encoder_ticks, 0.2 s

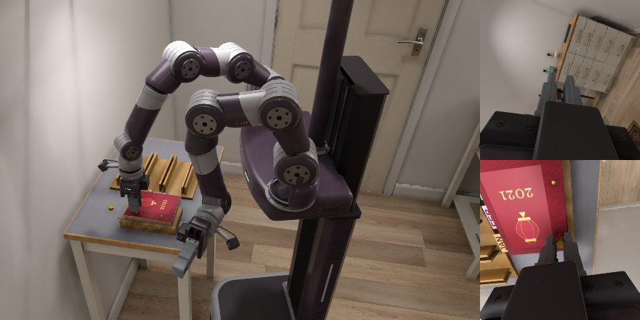R joints -24 50 15 83 0 32 -143, 475 -7 83, 0 0 -100, 22 97 0, 15. L joints -11 21 68 104 72 -90 -70, 353 349 209, 48 88 -7, 8 -12 -99, 14. Torso joints 758. Base. Camera 355 991 1018, -15 -78 -61, -99 15 5
1777,2614,2222,2996,2045,2407,421,15,1923,2288,2820,3234,2867,1024,1252,14,758,0,0,2048

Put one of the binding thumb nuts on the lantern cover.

1779,2613,2224,2999,2045,2404,419,0,1923,2287,2820,3234,2867,1024,1252,14,758,0,0,2048
